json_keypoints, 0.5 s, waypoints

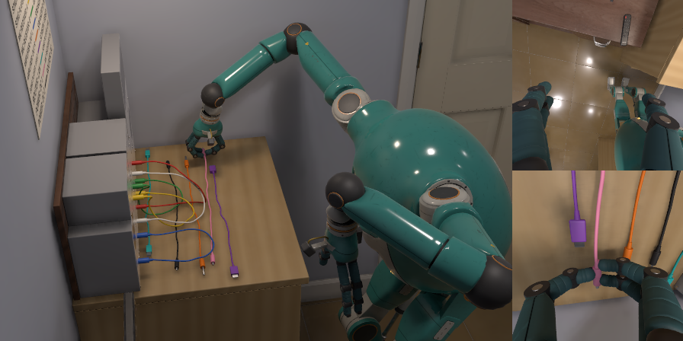R 429 -557 31, 14 -17 -98, 99 -8 15, 3, tips 0 -11 129, 12 9 130, -12 9 131. L 366 311 261, 0 0 -100, 0 -100 0, 126, tips 0 75 145, 12 -74 147, -12 -74 147. Base. Camera 847 1272 1305, -25 -77 -58, -95 31 -1
{"right": {"points": [413.2, -536.2, 148.3, 418.0, -556.1, 29.4, 441.0, -557.9, 33.0], "thumb": [0.0, -11.5, 128.7], "index": [11.5, 8.6, 130.5], "middle": [-11.5, 9.4, 130.6]}, "left": {"points": [366.0, 311.3, 381.4, 366.3, 238.1, 261.5, 365.9, 384.2, 261.3], "thumb": [0.0, 75.1, 145.4], "index": [11.5, -74.0, 146.6], "middle": [-11.5, -74.0, 146.6]}, "base": [0.0, 0.0, 0.000]}

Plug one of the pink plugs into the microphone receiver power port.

{"right": {"points": [328.0, -541.9, 236.3, 328.7, -561.4, 117.4, 348.6, -562.3, 119.4], "thumb": [0.0, 10.0, 112.7], "index": [11.5, -9.9, 117.9], "middle": [-11.5, -10.7, 117.9]}, "left": {"points": [365.6, 311.3, 381.4, 366.0, 238.1, 261.5, 365.6, 384.2, 261.3]}}
